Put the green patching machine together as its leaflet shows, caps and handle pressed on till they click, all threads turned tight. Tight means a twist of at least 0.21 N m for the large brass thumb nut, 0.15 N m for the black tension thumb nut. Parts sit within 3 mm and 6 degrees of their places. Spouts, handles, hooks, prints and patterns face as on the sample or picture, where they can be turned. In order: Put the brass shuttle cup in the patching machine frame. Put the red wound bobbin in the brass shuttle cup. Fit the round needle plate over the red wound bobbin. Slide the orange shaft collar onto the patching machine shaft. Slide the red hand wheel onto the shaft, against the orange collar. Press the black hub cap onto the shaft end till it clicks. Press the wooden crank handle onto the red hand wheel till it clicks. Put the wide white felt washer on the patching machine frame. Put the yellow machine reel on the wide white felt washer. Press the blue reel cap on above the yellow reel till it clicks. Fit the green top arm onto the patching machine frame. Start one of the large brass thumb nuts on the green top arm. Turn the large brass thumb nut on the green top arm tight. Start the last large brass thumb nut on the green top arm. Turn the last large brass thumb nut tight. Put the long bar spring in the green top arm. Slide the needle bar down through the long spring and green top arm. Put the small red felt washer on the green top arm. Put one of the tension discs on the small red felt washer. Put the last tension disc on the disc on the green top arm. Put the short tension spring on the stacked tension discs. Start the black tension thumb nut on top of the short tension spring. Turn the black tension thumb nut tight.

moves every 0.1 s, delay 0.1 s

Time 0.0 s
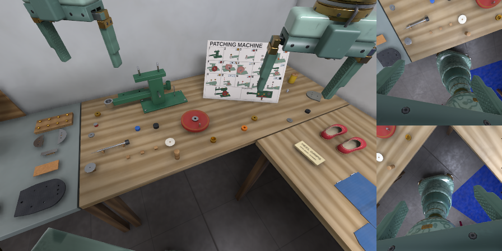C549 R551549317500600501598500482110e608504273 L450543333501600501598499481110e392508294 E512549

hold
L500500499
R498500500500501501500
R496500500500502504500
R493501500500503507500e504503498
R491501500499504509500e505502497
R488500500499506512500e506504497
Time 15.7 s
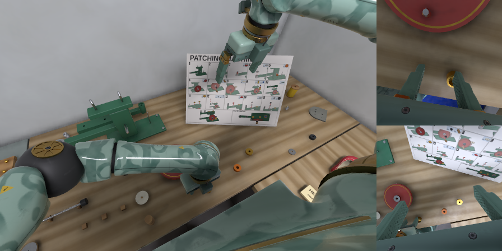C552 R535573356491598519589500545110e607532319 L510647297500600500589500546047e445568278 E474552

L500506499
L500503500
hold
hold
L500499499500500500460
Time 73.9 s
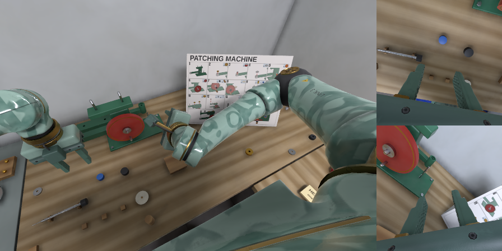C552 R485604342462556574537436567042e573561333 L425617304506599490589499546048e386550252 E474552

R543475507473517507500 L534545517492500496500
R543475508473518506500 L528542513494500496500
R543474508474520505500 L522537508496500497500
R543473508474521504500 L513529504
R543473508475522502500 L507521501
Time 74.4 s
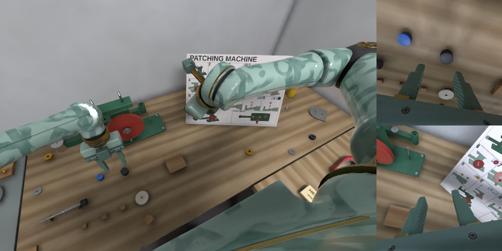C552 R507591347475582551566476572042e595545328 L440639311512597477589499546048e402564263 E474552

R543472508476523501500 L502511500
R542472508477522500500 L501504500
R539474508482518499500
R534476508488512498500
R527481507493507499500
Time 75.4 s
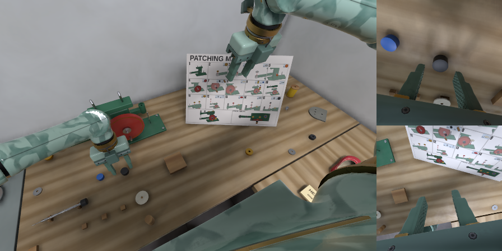C552 R536573354490597520590500545042e608535319 L441644311512597478589499546048e403566263 E474552

hold
hold
L500504500
R500500499 L500508501
L500511501499499500500
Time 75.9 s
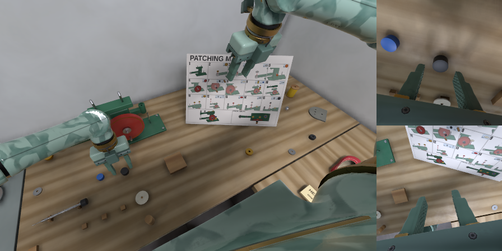C552 R536572354490597520590500545042e608535319 L441645312512597478589499546048e404567264 E474552

L500510500
L500509499
L500506499
hold
hold
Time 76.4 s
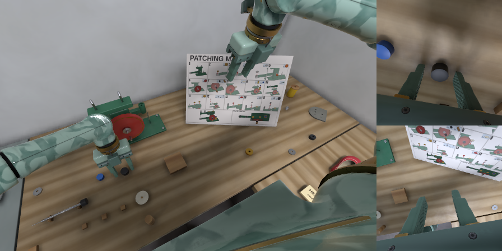C552 R536573354490597520590500545042e608535319 L441649312513597477588500547048e405569264 E474552

L500500500501500500460
L500500500501500500460
L500500500500500500466
hold
hold
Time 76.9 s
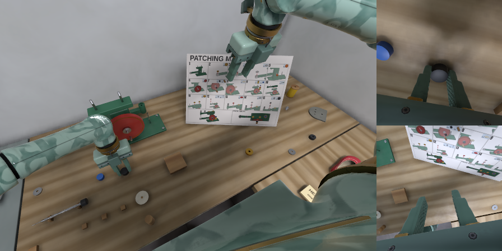C552 R536573354490597520590500545042e608535319 L441650312513597478588499547026e405569264 E474552

hold
L500497499
L500494500
L501490502501500500500
L501488504504500501500
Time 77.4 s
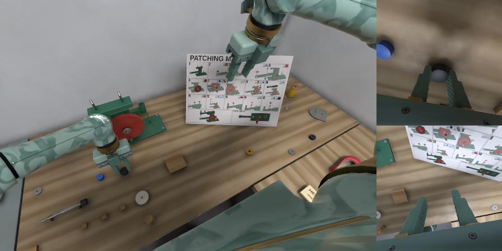C552 R536573354490597520590500545042e608535319 L441648312513597478588499547026e405568264 E474552

L501488506510499505500
L501490508516497508500
L502490509521497509500
L503490510523497509500
L503490511523497509500
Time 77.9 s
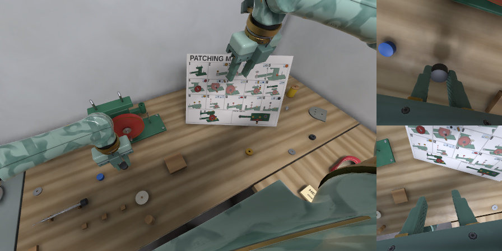C552 R536573354490597520590500545042e608535319 L442642316501600504587498550026e398563260 E474552

L504490511523497509500
L503490511523497509500
L504489512524497508500
L504489512524497508500
L504489512524497508500
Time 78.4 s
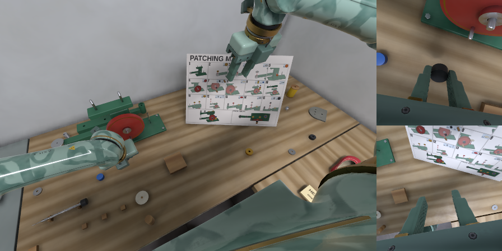C552 R536573354490597520590500545042e608535319 L443637322483588544584490553026e397566258 E474552

L505489512524497508500
L504489513524497508500e511518499
L504489513525497508500e512518500
L504488513525498508500e513524495
L503489513525498508500e514532488
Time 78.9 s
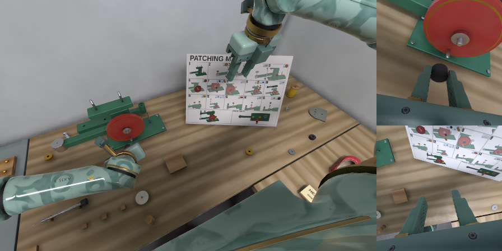C552 R536573354490597520590500545042e608535319 L445631329468559575584480551026e403576257 E474552

L503490513524498507500e515533485
L502493511519499506500e514527487
L500495510514500505500e510518491
L498497508508500503500e506511494
L498499505504500501500e503506496
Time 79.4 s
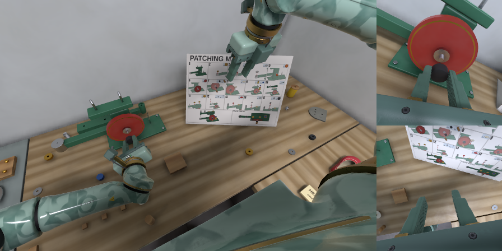C552 R536573354490597520590500545042e608535319 L446628335461527588585474545026e409588252 E474552

Le502503498
hold
L500500500
hold
hold
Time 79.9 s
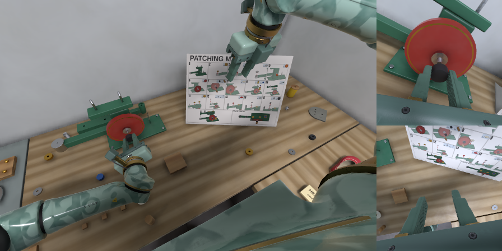C552 R536573354490597520590500545042e608535319 L445628336461525589585473545026e409589251 E474552

hold
hold
hold
hold
hold
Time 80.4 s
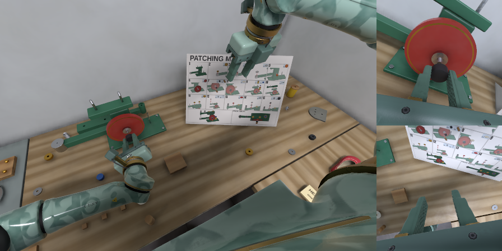C552 R536573354490597520590500545042e608535319 L445628336461525589585473545026e409589251 E474552

L498500502
L497500503
L497499504
L497499504
L498500505
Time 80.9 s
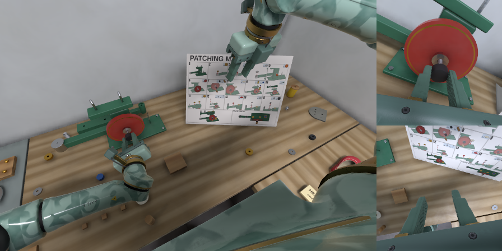C552 R536573354490597520590500545042e608535319 L444628338461525589585473545026e409588252 E474552

L498500505
L498499505
L497499504
L497500504
L497500505
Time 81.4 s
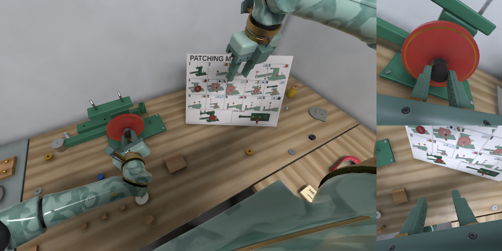C552 R536573354490597520590500545042e608535319 L443628340461525589585473545026e409587253 E474552

L498499505
L498499504
hold
hold
hold
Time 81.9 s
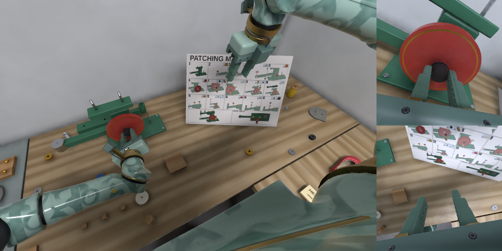C552 R536573354490597520590500545042e608535319 L442628342461525589585473545026e409587254 E474552

hold
L499500502
L498500503
L497500505
L497500506
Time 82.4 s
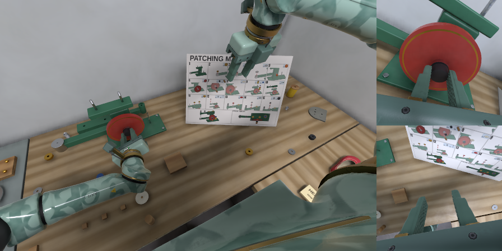C552 R536573354490597520590500545042e608535319 L442628343461525589585473545026e409587254 E474552

hold
hold
hold
L496500508e501495506
L495500510
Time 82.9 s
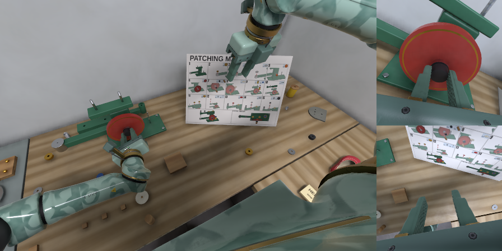C552 R536572354490597520590500545042e608535319 L442628343461525589585473545026e409586255 E474552

hold
hold
L495500510501499501500
hold
hold
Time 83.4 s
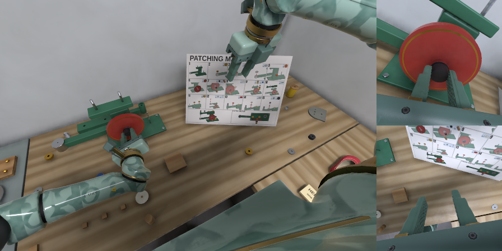C552 R536572354490597520590500545042e608535320 L442628343460525589585473545026e410586255 E474552

hold
L494500511
L494500513
L493500513
hold
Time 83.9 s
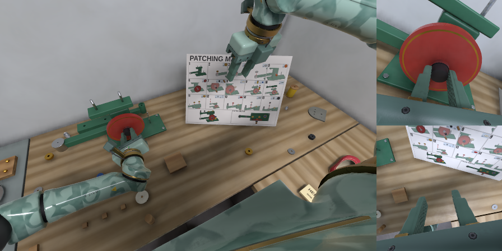C552 R535572354490597520590500545042e608535320 L441628344461525588585473545026e410586256 E474552

hold
L495500510
L497500506
L499499502
L501499499501500500510
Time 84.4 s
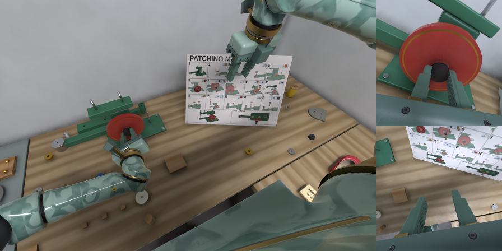C552 R536573354490597520590500545042e608535319 L441628343460525588585473545026e410587254 E474552

L501499498
L501500498500500500500
hold
hold
hold
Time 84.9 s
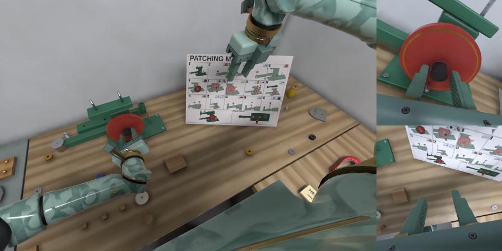C552 R536573354490597520590500545042e608535319 L442628342460524589585473545036e410587254 E474552

hold
R494504492 L505499489e498502497
R486510483499501501500 L508496478e495504491
R478516473496505502500 L500488468497500499500e484502484
R472521465493508503500 L489479463494500499500e472495478
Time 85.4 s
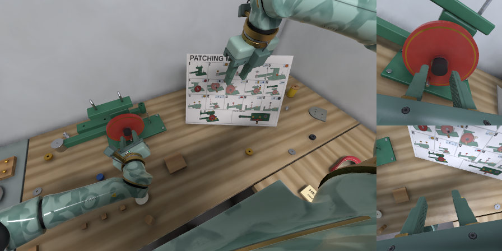C552 R532576349489598519590501543042e606536321 L444626336461525589585473545036e407588250 E474552

R467525459490512505500 L477474461487500497500e461485474
R464526456488515506500 L468470462482501496500e456475473
R464527455486516506500 L463469464478501496500e455466472
R464528455486516505500 L461468466477502495500e458460471
R464528455485517504500 L461468467477502495500e461454470
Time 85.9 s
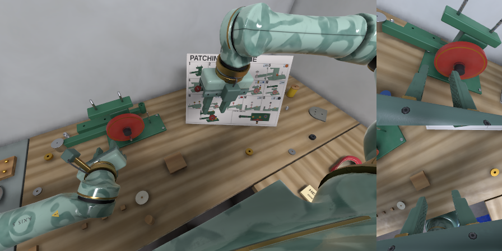C552 R515589327484599502597515518042e595540329 L430612316465552578585482550036e385574235 E474552

R464528455485517504500 L459468466477502495500e465450468
R465528456485516503500e468517513 L459467468477502495500e471449465
R465529455485516502500 L458466468477503494500e478451462
R465529455484516502500 L458465469477503493500
R465530456484516501500 L458466469478503493500
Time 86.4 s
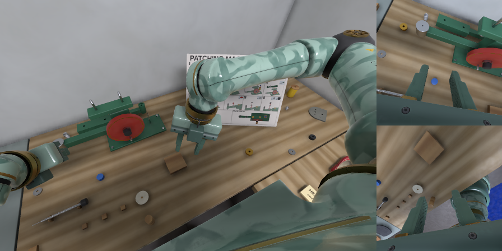C552 R496605303478596481597519484042e576550335 L409595298476582552586493550036e371549216 E474552

R466530457484516500500 L459465471479503493500
R466531457484516499500 L460465472479503493500
R467532458484515499500 L464469475483503494500
R469532461485513499500 L469474480489502496500
R474530467489510499500 L477480486494501498500
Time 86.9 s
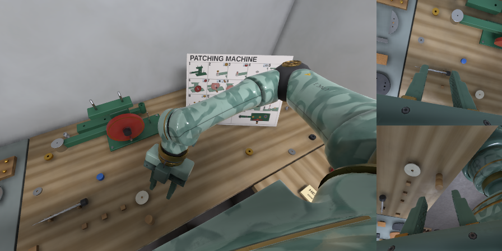C552 R479621280472588461588507454042e558569332 L390578284489597523589499546036e370538204 E474552

R479528474493506499500 L483485491497500499500
R486523483497503500500 L491492496
R491517489499502500500
R496510495 L500499499
hold
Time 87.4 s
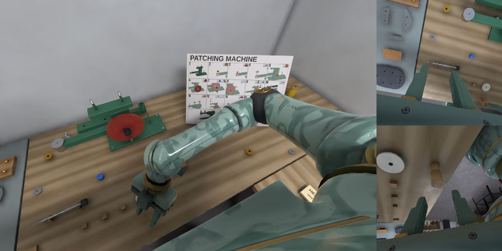C552 R470633269470584455584501446042e551578327 L384573280491598519589500546036e370536202 E474552

hold
hold
hold
R501504500
R502509501
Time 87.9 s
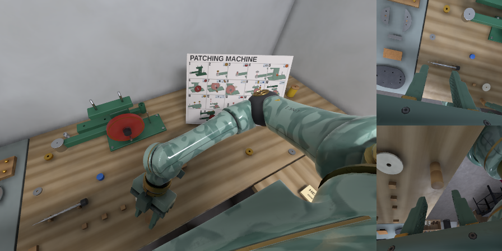C552 R470634269470584455584501446042e551579327 L384573280490598519589500546036e370536202 E474552

R502513501499499501500
R502514501
R501513500
R501511499
R500509499
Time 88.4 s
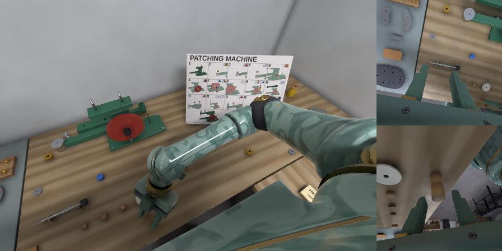C552 R471641270470584454584501446042e553582325 L384573280490598519589500546036e370536202 E474552

R500507500
hold
hold
R500499500500500500460
R500499500500500500460
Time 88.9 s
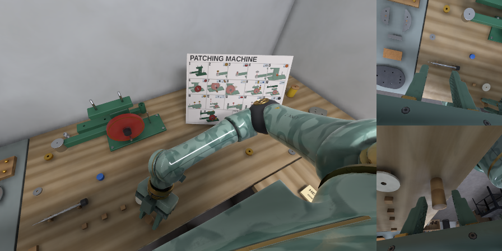C552 R471643270470584454584501446042e553583324 L384573280490598519589500546036e370536202 E474552

R500500500500500500470
hold
hold
hold
R500489504
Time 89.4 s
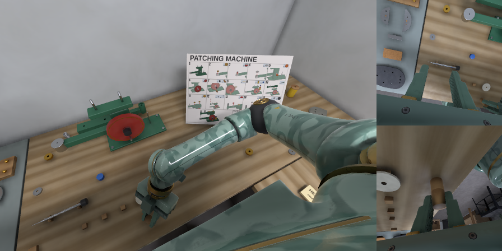C552 R471643270470584454584501446021e553583324 L384573280490598519589500546036e370536202 E474552

R497477510
R487467518
R477465524
R470467526
R470473523
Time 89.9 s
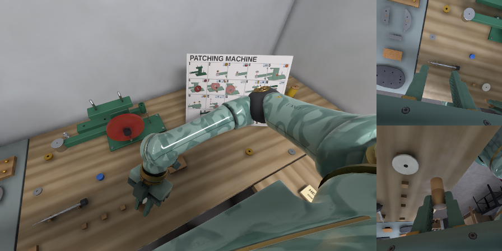C552 R464629278470584454585501447021e547573330 L384573280490598519589500546036e370536202 E474552

R475481518500501500500
R482487512
R491493506
R497497502
hold
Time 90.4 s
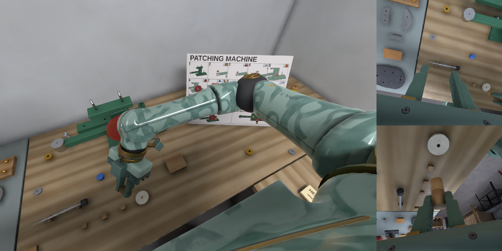C552 R454622285470584454584501446021e541569331 L384573280490598519589500546036e370536202 E474552

hold
B502497500
B506489501
B513477502
B518466502
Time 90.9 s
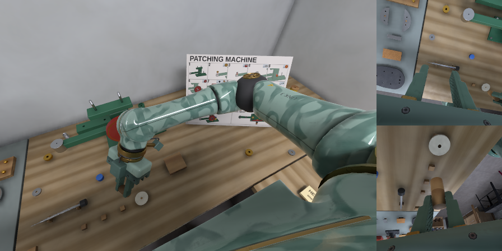C552 R454622285470584455584501446021e542569333 L384573280491598520589499546036e372536204 E474552

L503499504 B522461502
B522460503
B520463503
B516471502
B510482501
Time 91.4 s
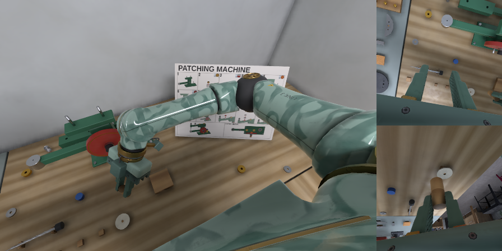C552 R454622285470584454584501446021e541569331 L383573280490598519589500546036e371536203 E474552

hold
hold
hold
hold
hold
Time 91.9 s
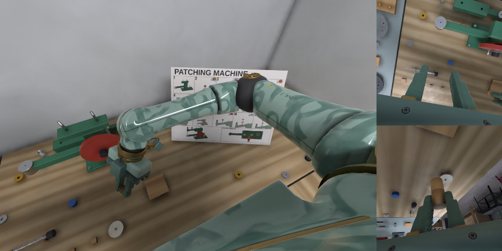C552 R454622285470584454584501446021e541569331 L384573280491598519589499546036e371536202 E474552

hold
hold
hold
hold
hold
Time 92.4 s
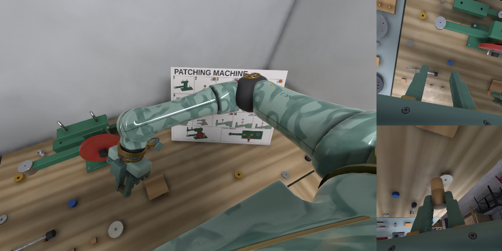C552 R454622285470584454584501446021e541569331 L384573280491598519589500546036e370536202 E474552

hold
R498502501501500501500
R496505503503499502500
R492507506509498506500
R490509509516496511500
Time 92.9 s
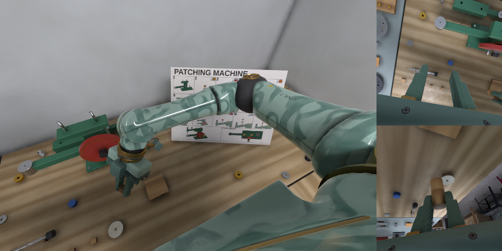C552 R453623286468584457584505447021e540570330 L384573280490598519589500546036e370536202 E474552

R489510510522495513500
R489510511526494514500
R488509512528494513500
R488509512528494512500
R488508513529494510500e499527485
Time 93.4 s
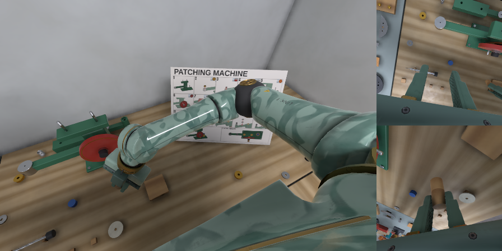C552 R446628292450586490583544466021e539574328 L383573280490598519589500546036e370536202 E474552

R489508512530495509500e502539476
R490508513531496507500e502543470
R490507513531496505500e502541467
R490507514531497503500e500536467
R491506514532498502500e495523474
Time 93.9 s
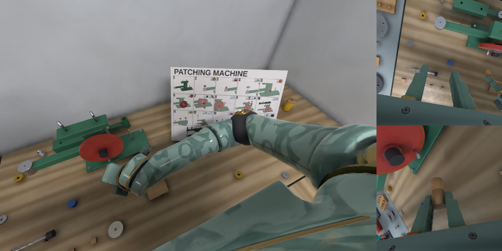C552 R440632298438573528577563504021e540593313 L384573280490598519589500546036e370536202 E474552

R491505514532499501500e490514481
R491504513531499500500e489514480
R492504512525500499500e490511483
R494504510518500498500
R496503507510500498500
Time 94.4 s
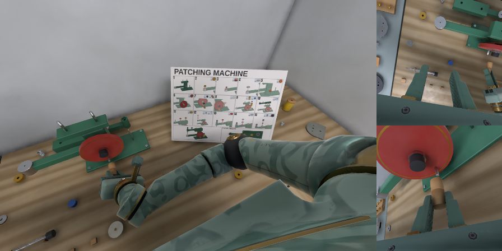C552 R435635305437550559576554536021e535599305 L384573280490598519589500546036e370536202 E474552

R497502505505501499500
R498501503
R500501501500500500500
hold
hold
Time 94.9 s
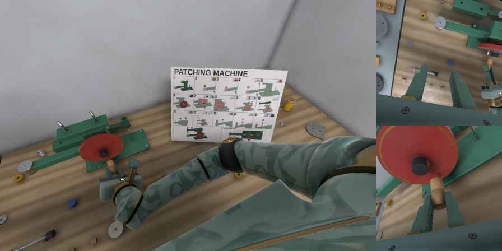C552 R434636307438546563577550539021e533599304 L384573280490598519589500546036e370536202 E474552

hold
R500500500
R499502500
R498503501
R498504501
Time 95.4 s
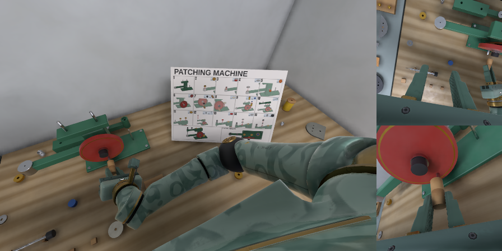C552 R434636307438547563577550539021e533599304 L384573280490598519589500546036e370536202 E474552

R498504501
R498504500
R497504500
R497505501
R498505501
